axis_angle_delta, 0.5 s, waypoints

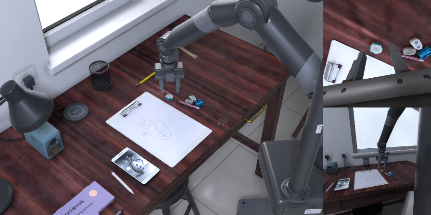R 451 511 43, -1 0 -100, 0 -100 0, 50. Camera -859 551 1207, 72 0 -69, -4 -100 -4

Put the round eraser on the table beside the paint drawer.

position: -0.6 0.4 -2.6
